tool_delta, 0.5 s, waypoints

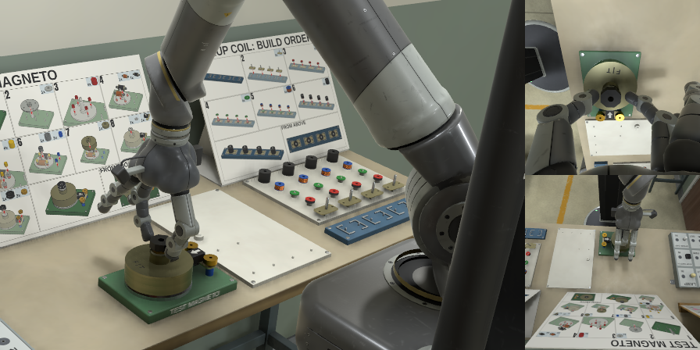R -90 683 1258, -2 100 3, -67 -3 74, 45, tips 0 -36 176, 30 119 161, 0 33 178, -30 120 161. Camera 778, 5 40 91, 99 -11 0

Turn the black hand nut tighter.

R500501466500501472499t500501500i500504496m500500500r500505496
